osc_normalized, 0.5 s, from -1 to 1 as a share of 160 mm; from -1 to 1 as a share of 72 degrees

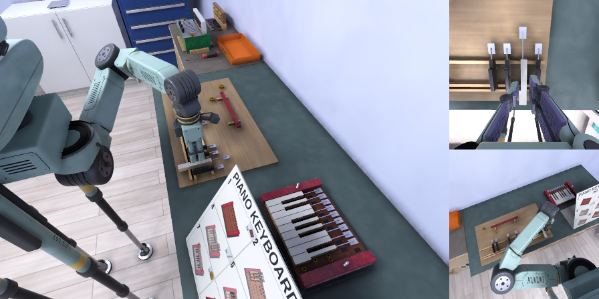R 529 13 84, 0 0 -100, 0 -100 0, 19. Base. Camera 497 -503 641, 16 66 -73, 96 -28 -4

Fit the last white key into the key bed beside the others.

[0.001, 0.001, -0.029, 0.000, 0.000, 0.000, 0.68, 0.000, 0.000, 0.000]
